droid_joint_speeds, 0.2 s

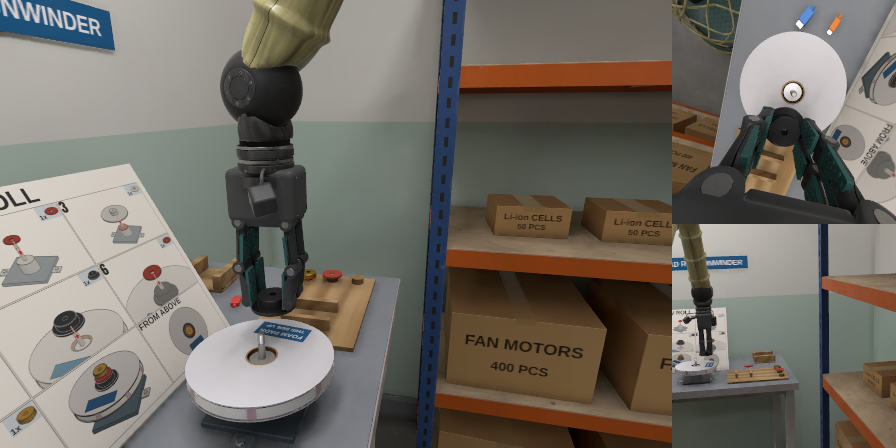R joints 146 -7 15 114 -6 -32 78, 649 -51 134, 0 0 -100, 84 55 0, 37. Torso joints 600. Base. Camera 275 220 347, 67 -69 -28, -72 -70 0

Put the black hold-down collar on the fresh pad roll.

[0.01, -0.02, 0.02, 0.01, 0.02, 0.01, 0.02, 0.74, 0.000, 0.000, 0.000, 0.00]
